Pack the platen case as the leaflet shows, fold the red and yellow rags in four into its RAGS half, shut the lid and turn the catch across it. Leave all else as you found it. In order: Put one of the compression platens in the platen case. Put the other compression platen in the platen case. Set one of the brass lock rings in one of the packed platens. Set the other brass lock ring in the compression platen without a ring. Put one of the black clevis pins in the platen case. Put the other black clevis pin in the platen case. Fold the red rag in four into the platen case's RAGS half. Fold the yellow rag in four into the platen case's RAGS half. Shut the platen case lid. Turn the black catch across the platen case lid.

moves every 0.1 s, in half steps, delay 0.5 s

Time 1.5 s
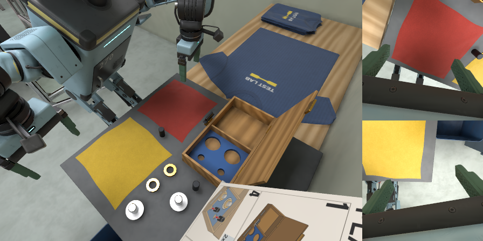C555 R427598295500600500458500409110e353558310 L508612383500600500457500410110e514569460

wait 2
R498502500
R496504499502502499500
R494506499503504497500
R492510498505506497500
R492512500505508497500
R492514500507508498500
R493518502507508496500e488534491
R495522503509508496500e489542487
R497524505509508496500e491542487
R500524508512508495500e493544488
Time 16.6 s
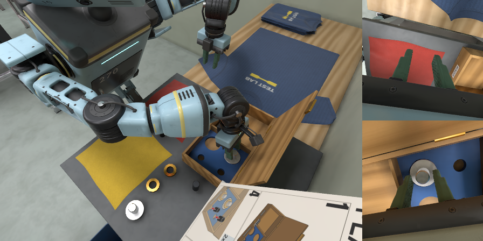C555 R543640315520597483435500424036e456592315 L529619401500600500576500435036e544571477

R403496460505500505500
R404502454506500508500
R405510450508500510505
R407508449508500510500
R409510449506500510500e420504464
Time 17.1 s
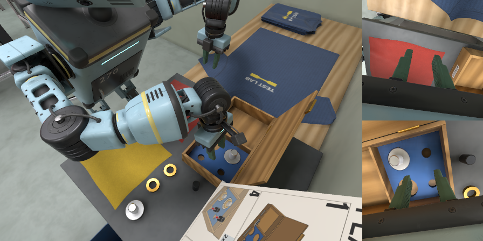C555 R524629309517597486435501424040e443586300 L529620401500600500576500435036e544572477

R410512447506500510500
R410510447506500508504
R410510447506500508500
R410510447506500508500
R412510446504500507500e422504490
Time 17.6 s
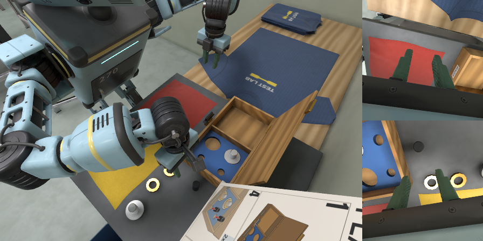C555 R499629296511599492435501424045e421587285 L529619401500600500576500435036e544571477

R414510448504500507503e423504494 L500500500
R426508456504500507500e439504498
R442508466504500507500e457504500
R469504482
hold
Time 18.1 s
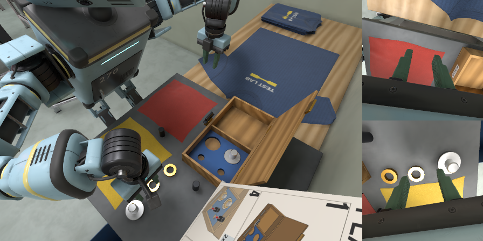C555 R474632281505600497436501424049e398590279 L529619401500600500576500435036e544571477

hold
hold
hold
R517512498
R532528497498500500500
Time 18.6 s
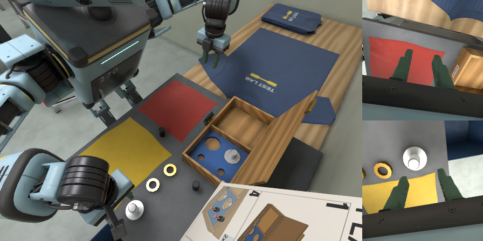C555 R459634273500600501436501423052e383591278 L529619401500600500576500435036e544571477

R525546500
R510554500
R500546500
R498534500
R500518500
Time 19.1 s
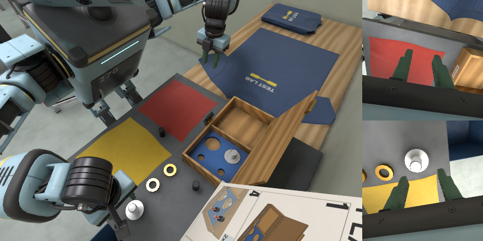C555 R461636273500600500436500424052e385591278 L529619401500600500576500435036e544571477

hold
hold
hold
R500500500500500500460
R500500500500500500460
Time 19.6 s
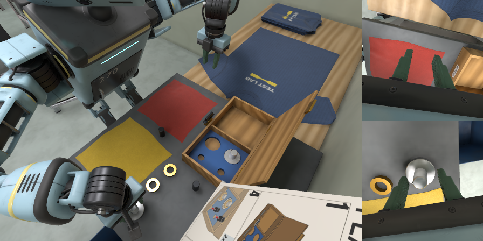C555 R463647272500600500436500424052e387596278 L529619401500600500576500435036e544571477

R500500500500500500460
R500500500500500500463
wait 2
R500484500
R500454500
R505424503e504464501
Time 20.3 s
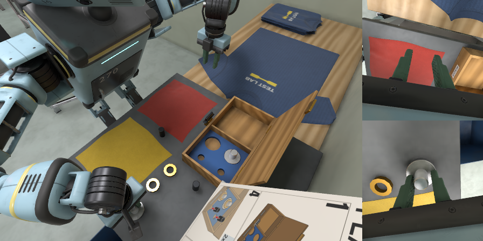C555 R464647272500600500436500424024e387596278 L529619401500600500576500435036e544571477

R512408511
R530418528
R556452550
R573480565
R578494568
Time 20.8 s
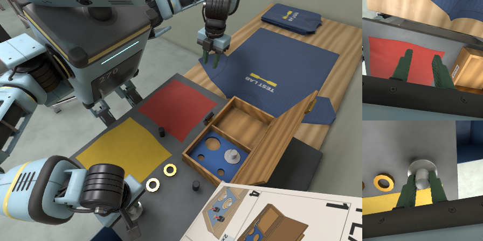C555 R464641272500600500436500424023e387594278 L529619400500600500576500435036e544571477

R576498568500500498500e576488516
R576498570
R576496570
R578496568
R578500568
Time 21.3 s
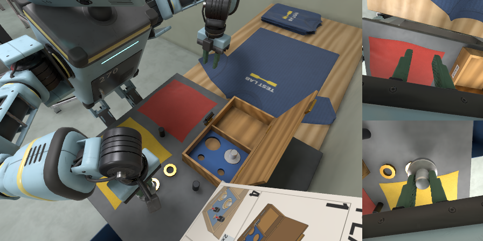C555 R477627284500600500436499423023e400587279 L529619401500600500576500435036e544571477

R576498570e581490546
R576496570e578488552
R576498570e577490557
R572502567
R571498562
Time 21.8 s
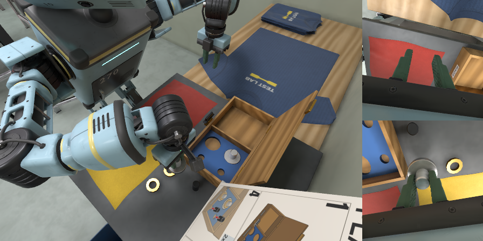C555 R498627303500600500436500424023e422586286 L529619401500600500576500435036e544572476

R558514551
R539534536
R520550519
R507554506
R500542500
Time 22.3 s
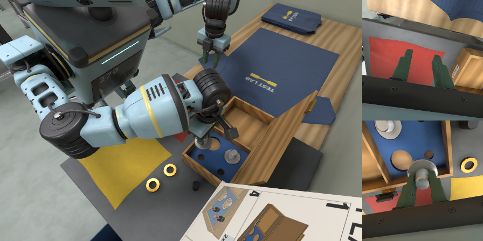C555 R519627321500600500436500423023e443584301 L529619401500600500576500435036e544571477

R498518500
hold
hold
hold
hold
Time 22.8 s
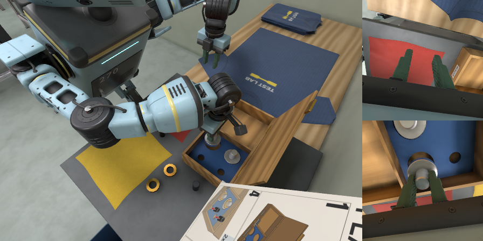C555 R527638328500600499436500424023e452589310 L529619401500600500576500435036e544571477

hold
R502500499
R507504498
R506506499
R504508501
R502508500e501498502
R500510500e500498500
R500508500
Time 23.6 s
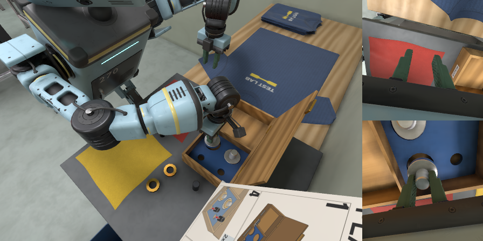C555 R527640328500600500436500424023e452591310 L529619401500600500576500435036e544571477

R498510501
R500508500
R500510500
R500508500
R500506502
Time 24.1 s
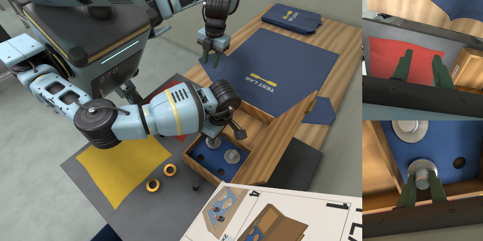C555 R528642328500600500436500424023e453591310 L529619401500600500576500435036e544571477

hold
hold
R500498500
hold
hold
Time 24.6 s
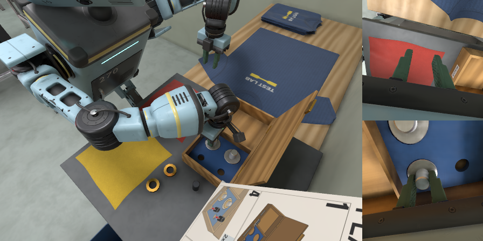C555 R528646328500600500436500424023e453593310 L529619401500600500576500435036e544571477

hold
R500500500500500500513 L507504498500498498500
R500496500 L512510495
R500474500
R495448497500498500503 L502502499
R473440483499494498500
R450444467498492493504
R431460455498490491500e425480426
R419474450496486493505e413486426
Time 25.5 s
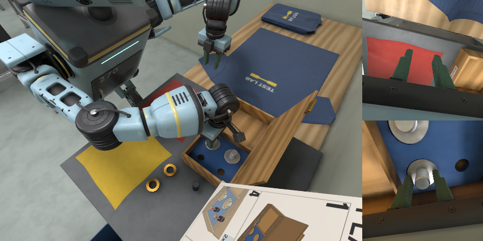C555 R528645328500600499436500424036e453593310 L530620400500600500577500436036e545572476

R416486449496484493500e408496431
R416490449496486491504e404498438
R414496446496486491500
R414502446496486493505
R416512449496486493500
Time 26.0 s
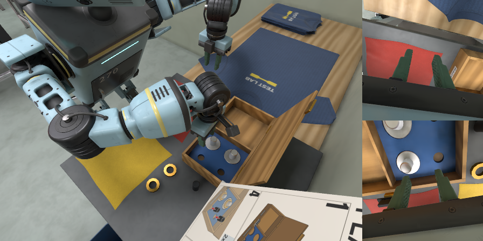C555 R518632322505600498440501420043e443587300 L530621400500600500577500436036e545572476

R418516449494486492504
R418520449494486492500
R419520450496486493503e391514484
R432520459498488493500e403506493
R448514469497490495500e428510499
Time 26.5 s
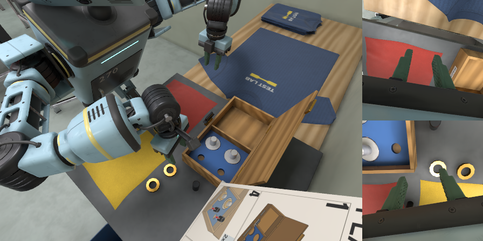C555 R495630307514599494452502412057e416587283 L530621400500600500577500436036e545572476

R473506483e459504500
hold
R500500500 L502500500
R500502500
R502502499
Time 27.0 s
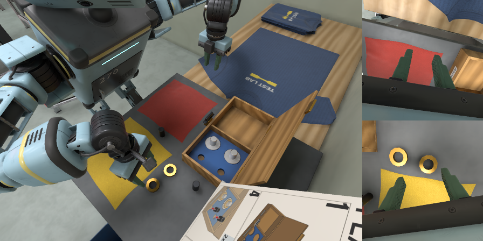C555 R473635294523597492464501407064e387591278 L530621400500600500577500436036e545572476

R516518500
R529536501498502500500
R530556497
R524564493
R514554495
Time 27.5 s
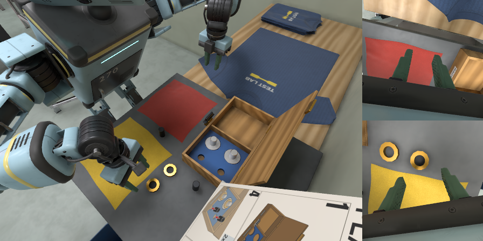C555 R469636292524597492466501406064e382592278 L531621400500600500577500436036e545571476

R504538499
R500518500
R500504500
hold
R500500500
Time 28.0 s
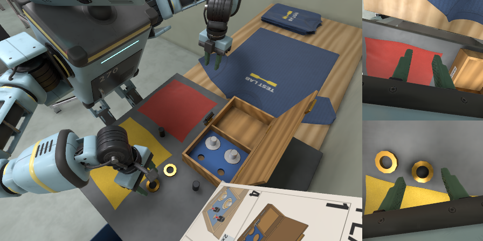C555 R476647291524597491465500406064e388597278 L531621400500600500577500436036e545571476

R500500500500500500460
R500500500500500500460
R500500500500500500460
R500500500500500500460
R500494500500500500490
R500470500500500500490
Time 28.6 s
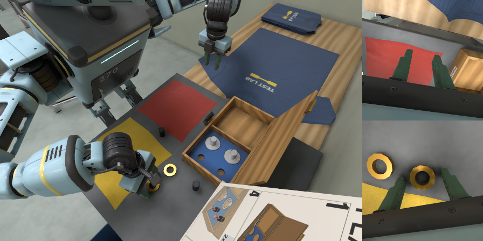C555 R476652291524597491465500406064e388599278 L531621400500600500577500436036e545571476

R502440500500500500490
R509418504e515464499
R521414513e531460501
R548438530e560466506
R576468543
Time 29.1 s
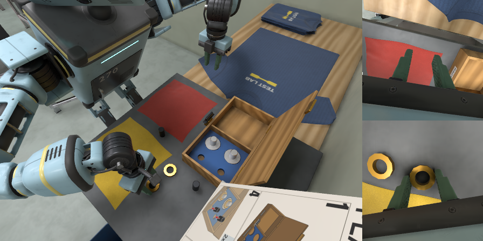C555 R476651291524597491465500406043e388599278 L531621400500600500577500436036e545571476

R589492550
R591500549
R592500545500498498500
R594500539e590494536
R597500532e587494541
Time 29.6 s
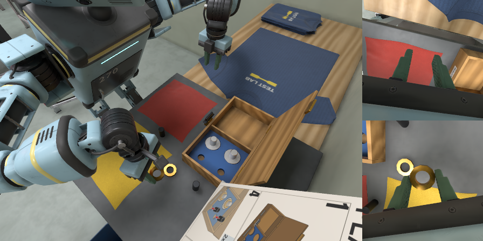C555 R484632296524597491465500406043e395591278 L530620400501600500577500436036e545572476

R601500526e589494550
R602498522
R600496520
R597502517
R589504513
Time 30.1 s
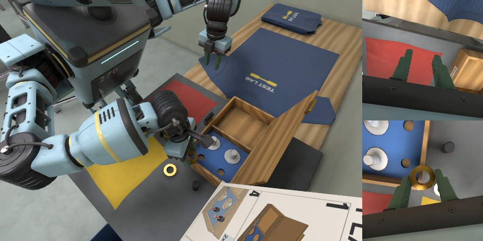C555 R509632308524597492466500406043e422589286 L530621400501600500577500436036e545572476

R564516509
R538526505
R516520500
hold
hold
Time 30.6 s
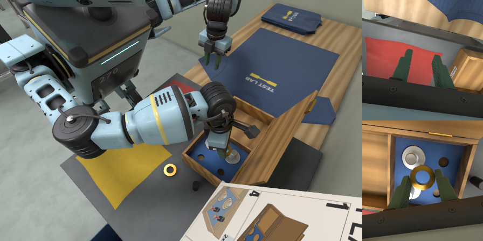C555 R537632314524597492466501406043e446589303 L531621400501600500577500436036e545572476

hold
R500500500
R500504498
R500508498
R500510500
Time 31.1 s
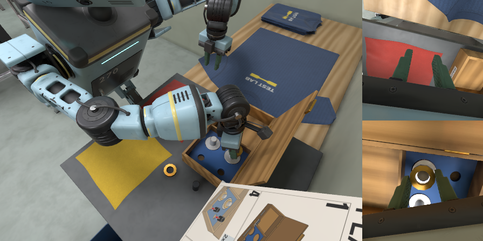C555 R544636315524597492466500406043e454591312 L530621400501600500577500436036e545572476

R500512500
R500512500
R500510500
R500510500
R500512500
R500512500
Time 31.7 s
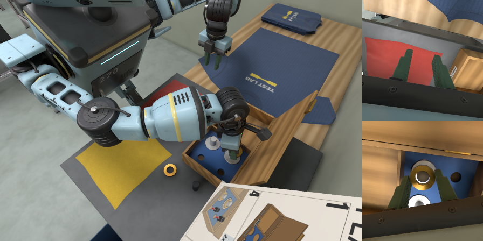C555 R544638314525597492466500406043e454592312 L531621400500600500577500436036e545572476

R500510500
R500510500
R500510500
R500512500
R500512500e498498500
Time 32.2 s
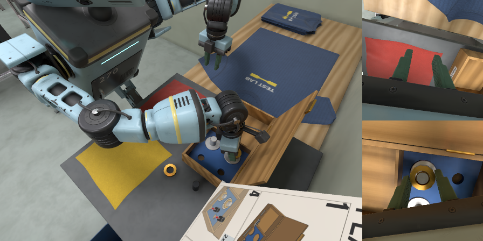C555 R544641314525597492466500406043e454594312 L531621400500600500577500436036e545572476

R500510500
R500508500
R500512500
R500512500
R500510500
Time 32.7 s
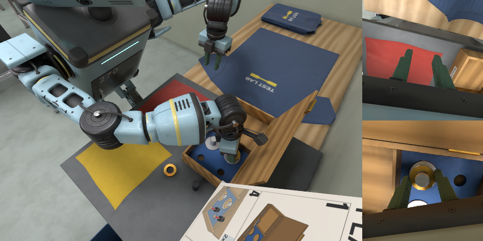C555 R544644314524597492466500406043e454595312 L531621400500600500577500436036e545572476

hold
R500500500
hold
hold
hold
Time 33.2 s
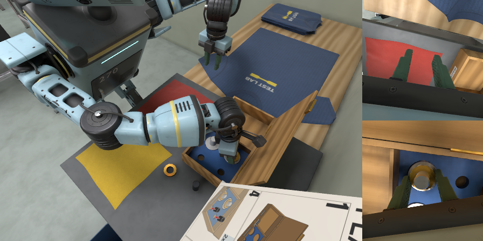C555 R544647314525597491466500406043e454596312 L530621400500600500577500436036e545572476

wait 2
R500500500500500500510
R500496500500500500509 L502500500
R500472500
R496444499
R475432494501504502500 L500498500500502500500
R447438487502510507500
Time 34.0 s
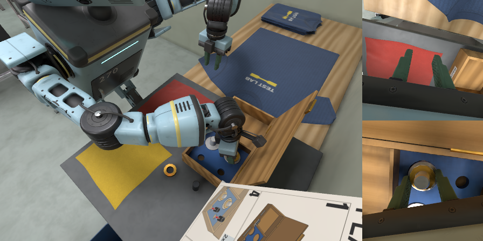C555 R544647314525597492466500406043e454596312 L531621400500600500577500436036e545572476

R424458484506514510500 L498500500
R408478480507518512500e440484440
R398488478507518514503e436486441
R398490480507518514500e431494444
R398494480509520514500e436500452
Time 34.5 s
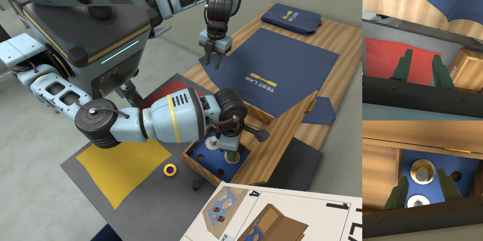C555 R542637314524597492465500406052e452591310 L531621400500600500577500436036e545572476

R396502479508522516500e431504455
R400510480507518512500e428504458 Le500496500
R404528481507514512500
R424526484506512510500
R441532490504510509500
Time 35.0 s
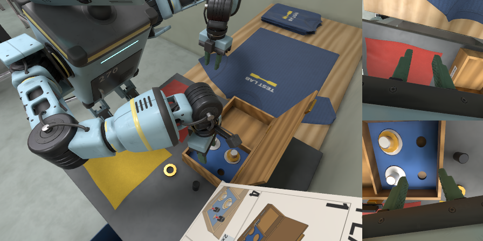C555 R517629309513599494451501413055e436587294 L531621400500600500576500435036e545572476

R468518496503506505500 L502500500
hold
hold
hold
R506524499
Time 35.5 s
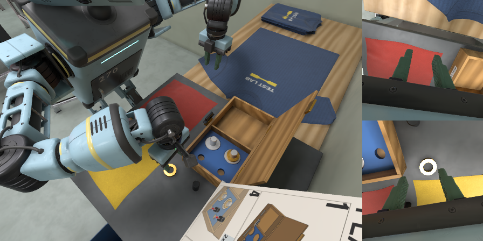C555 R492633304502600499438500422055e418590284 L531621400500600500576500435036e545572476

R512548503
R510562502
R504560501
R500550502e500518500
R500536502
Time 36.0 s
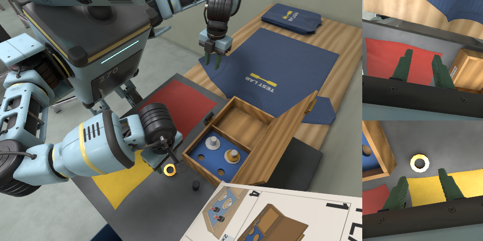C555 R488636303500600500436500424055e414591283 L531621400500600500576500435036e545572476

R500516500
hold
hold
R500500500500500500460
R500500500500500500460
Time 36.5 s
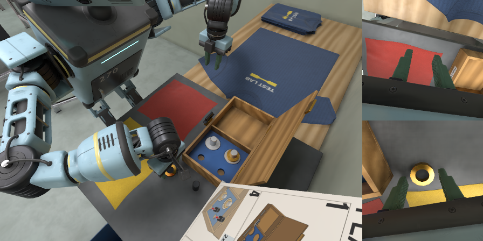C555 R490650304500600500436500424055e416598283 L531621400500600500576500435036e545572476

R500500500500500500460
R500500500500500500490
R500496500500500500490
R500474500500500500490
R502444500
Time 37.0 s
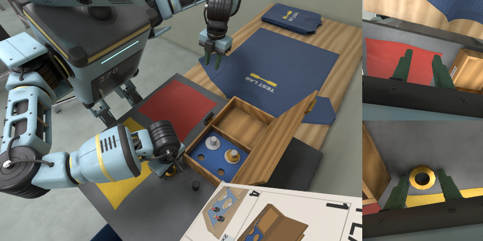C555 R490652304500600500435500424045e416598283 L531621400500600500576500435036e545572476

R507422504
R518416511
R541436526e548462522
R566464541e572470536
R581488550
R582498553
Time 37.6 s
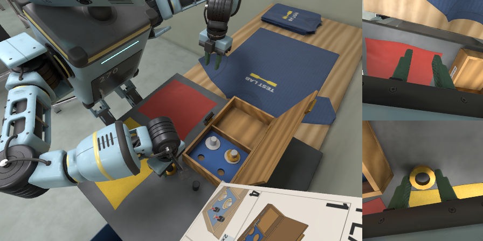C555 R490646304500600500435500424043e416596283 L531621400500600500576500435036e545572476

R582502553
R582500551
R579502548
R570506543
R550518533
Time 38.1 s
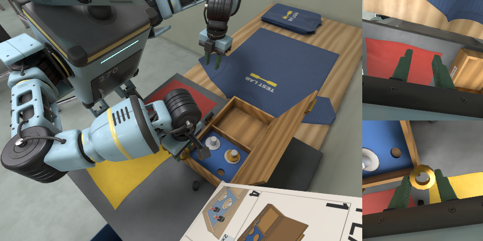C555 R503632312499600500436500423043e430588290 L531620400501600500576500435036e545571476

R529528517
R511522505
hold
R500500500
hold
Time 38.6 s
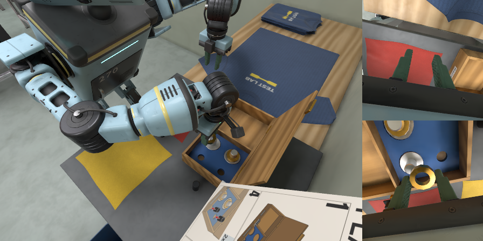C555 R524633325499600500436500424043e451588308 L531621400500600500576500435036e545571476

hold
R500502500e502494500
R500506500
R500508500
R498510500
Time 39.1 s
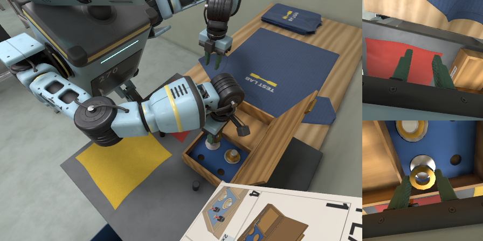C555 R528637328500600500436500424043e454590311 L531621400500600500576500435036e545571476

R498512500
R500510500
R500510500
R500512500
R500512500
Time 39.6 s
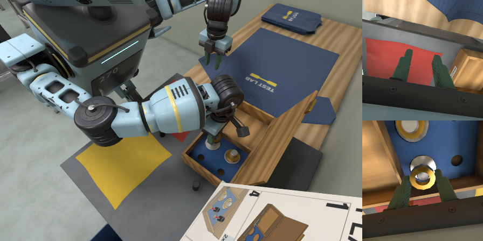C555 R528638328500600500436500424043e454590311 L531621400500600500576500435036e545572476

R500512500
R500510500
R500510500
R500510500
R500510500
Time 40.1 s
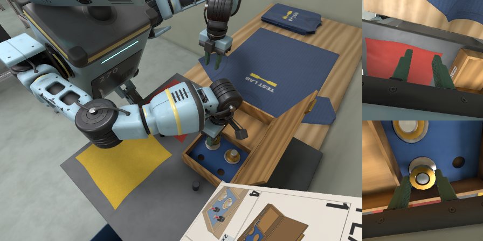C555 R528641328500600500436500424043e453592311 L531621400500600500576500435036e545572476

R500510500
R500512500
R500512500
R500510500
R500508500
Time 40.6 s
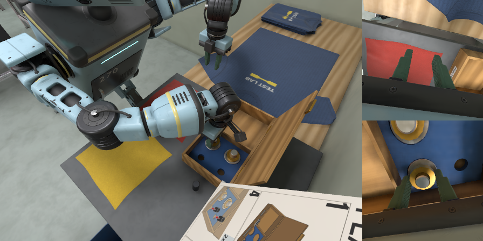C555 R528644328500600500436500424043e453594311 L531621400500600500576500435036e545572476

R500508500
R500500500
hold
hold
hold
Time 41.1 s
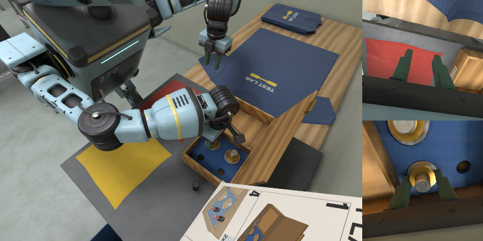C555 R528647328500600500435500424043e453595311 L531621400500600500576500435036e545572476

hold
hold
R500500500500500500510
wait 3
R500498500
R500478500
R500450498500500500497
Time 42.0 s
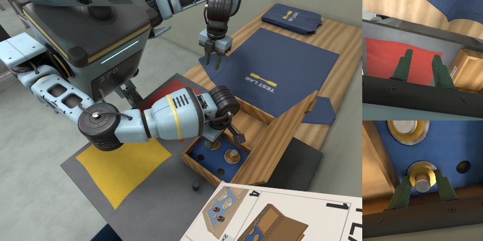C555 R528647328500600500435500424044e453595311 L531621400500600500576500435036e545572476

R493432486499500498500
R481430467495500495496
R470444444492500492500
R460462425490500489496e444474443
R454484417491498487500
R453496415489498487496
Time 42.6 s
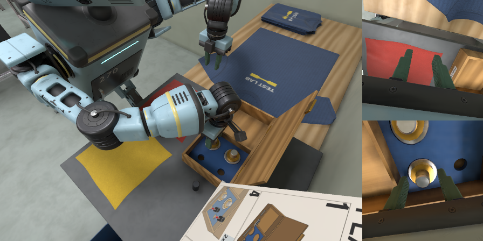C555 R528642327500600500436500424050e453593311 L531621400500600500576500435036e545572476

R454516417489500487500
R458524420491500487500
R463528430492500490500
R470522445494500492500e451506474
R483514469495500497500e473500485
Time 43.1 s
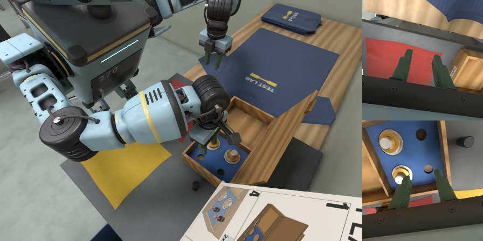C555 R519629312509599493436500423042e440586298 L531620400501600500576500435036e545571476

R495504488498500500497
hold
hold
hold
hold
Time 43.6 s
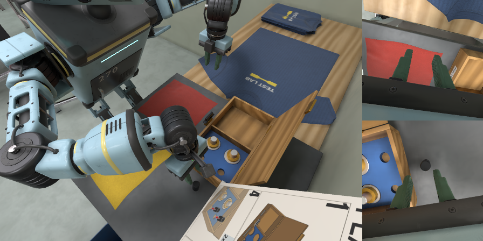C555 R508634292519597484436500423038e423590286 L531620400500600500576500435036e545571476

hold
R509516498
R517534496
R518544494500502500500
R512542493
R506538493
